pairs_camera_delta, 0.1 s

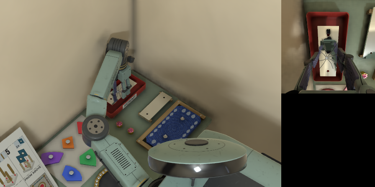R -87 -18 1989, -1 65 76, 77 49 -41, 53. Base. Camera 1559, 1 -65 -76

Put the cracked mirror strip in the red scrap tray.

position x=+0 y=+16 z=+19 rotation rx=+0.0 ry=+0.0 rz=-0.1 grip=-8 | base forward=+0 left=+0 turn_left=+0.0
